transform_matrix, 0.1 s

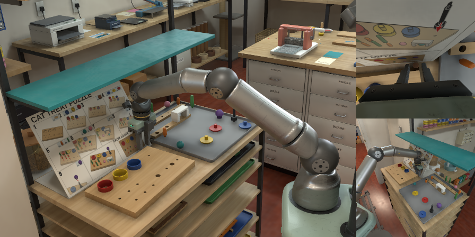R 673 -159 35, 4 -2 -100, -42 -91 0, 32. Base. Camera 192 1165 832, 22 -87 -44, -97 -22 -5
matrix: 0.908 -0.417 0.044 0.673 -0.416 -0.909 -0.019 -0.159 0.048 -0.001 -0.999 0.035; gripper: 0.032
base: 0.000 0.000 0.000

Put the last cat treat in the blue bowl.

matrix: 0.909 -0.418 0.009 0.672 -0.418 -0.909 0.001 -0.158 0.008 -0.005 -1.000 0.029
